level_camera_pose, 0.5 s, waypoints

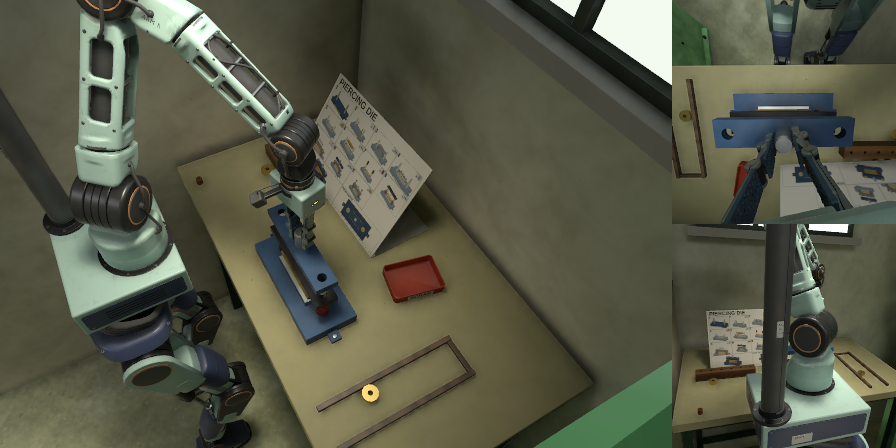R -59 894 637, 0 100 0, -69 0 73, 26. Base. Camera 1099, 1 80 60, 100 -2 0
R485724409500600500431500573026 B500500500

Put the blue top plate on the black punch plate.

R485732409500600500431500572000
